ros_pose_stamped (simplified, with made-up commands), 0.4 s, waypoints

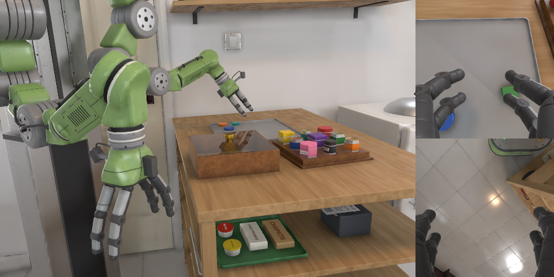R 451 -266 927, 0 0 -100, -1 100 0, 126, tips 18 -74 147, 18 74 147, -18 74 147, -18 -74 147. L 264 629 960, 47 33 -82, 58 -82 1, 54, tips 18 35 147, 18 -35 147, -18 -35 147, -18 35 147. Base. Camera 830 -648 1226, -49 83 -27, 87 50 -4
right_pose: {position: {x: 0.4513, y: -0.2663, z: 0.9272}, orientation: {x: 0.005, y: -1.000, z: 0.001, w: 0.001}}
right_gripper: {position: 0.1261}
right_thumb: {thumb_x: 0.0184, thumb_y: -0.0738, thumb_z: 0.1467}
right_index: {index_x: 0.0184, index_y: 0.0737, index_z: 0.1467}
right_middle: {middle_x: -0.0184, middle_y: 0.0737, middle_z: 0.1467}
right_ring: {ring_x: -0.0184, ring_y: -0.0736, ring_z: 0.1467}
left_pose: {position: {x: 0.2642, y: 0.6286, z: 0.9601}, orientation: {x: -0.908, y: -0.289, z: -0.289, w: 0.089}}
left_gripper: {position: 0.0536}
left_thumb: {thumb_x: 0.0184, thumb_y: 0.0346, thumb_z: 0.1471}
left_index: {index_x: 0.0184, index_y: -0.0350, index_z: 0.1468}
left_middle: {middle_x: -0.0184, middle_y: -0.0347, middle_z: 0.1468}
left_ring: {ring_x: -0.0184, ring_y: 0.0354, ring_z: 0.1470}
base: {forward: 0.0000, left: 0.0000, turn_left: 0.000}

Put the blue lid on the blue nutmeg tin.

right_pose: {position: {x: 0.4515, y: -0.2664, z: 0.9265}, orientation: {x: 0.000, y: -1.000, z: 0.000, w: 0.001}}
left_pose: {position: {x: 0.1903, y: 0.6668, z: 0.9201}, orientation: {x: -0.902, y: -0.310, z: -0.286, w: 0.097}}
left_thumb: {thumb_x: 0.0184, thumb_y: 0.0347, thumb_z: 0.1471}
left_index: {index_x: 0.0184, index_y: -0.0352, index_z: 0.1468}
left_middle: {middle_x: -0.0184, middle_y: -0.0357, middle_z: 0.1471}
left_ring: {ring_x: -0.0184, ring_y: 0.0351, ring_z: 0.1469}
base: {forward: 0.0001, left: 0.0003, turn_left: 0.001}
